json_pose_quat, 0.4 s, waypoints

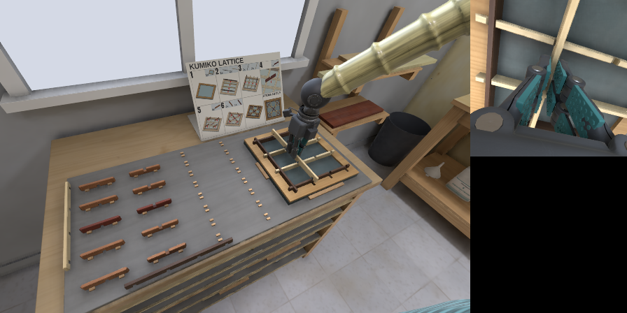R 598 -402 76, 0 1 -100, -13 -99 -1, 7. Base. Camera 268 131 621, 54 -43 -72, -55 -83 8
{"arm": {"position": [0.598, -0.402, 0.076], "rotation": [0.003, -0.998, 0.066, -0.001], "gripper": 0.007}, "base": [0.000, 0.000, 0.000]}

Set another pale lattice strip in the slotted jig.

{"arm": {"position": [0.598, -0.402, 0.067], "gripper": 0.000}}
